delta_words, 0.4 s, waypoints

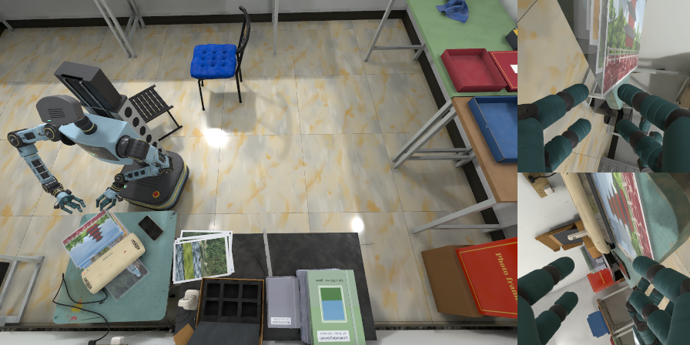R -1119 1380 427, 78 19 -59, 9 91 41, 50, tips 18 -33 131, 19 33 131, -19 33 131, -19 -33 131. L -1019 1456 458, -57 34 -75, -21 -94 -27, 24, tips 19 19 131, 19 -21 131, -19 -20 131, -19 20 131. Base. Camera 1462, -2 90 43, 100 2 0

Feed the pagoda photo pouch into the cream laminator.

R right 0 open 1t500500500i500500500m500500500r500500500 L right 0 close 13t500492500i500506500m500507500r500493500 B500500500
